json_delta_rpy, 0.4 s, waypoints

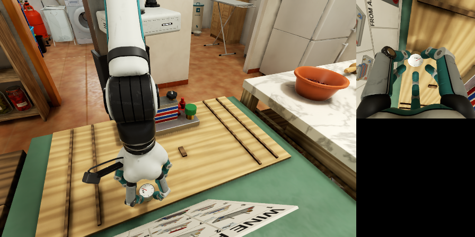R 683 -279 74, 0 0 -100, -56 83 0, 48, tips 0 -32 146, 30 -10 146, 19 26 147, -19 26 147, -30 -10 146. Base. Camera 914 -370 481, -61 48 -63, 60 80 3

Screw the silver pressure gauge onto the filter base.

{"arm": {"position": {"x": 0.3, "y": 0.0, "z": -19.4}, "rotation": {"roll": 0.0, "pitch": 0.1, "yaw": 0.3}, "thumb": {"thumb_x": 0.0, "thumb_y": -0.1, "thumb_z": 0.0}, "index": {"index_x": -0.4, "index_y": 0.0, "index_z": 0.0}, "middle": {"middle_x": -0.3, "middle_y": -0.2, "middle_z": 0.0}, "ring": {"ring_x": -0.2, "ring_y": -0.4, "ring_z": -0.4}, "little": {"little_x": 0.5, "little_y": -0.2, "little_z": -0.1}}}
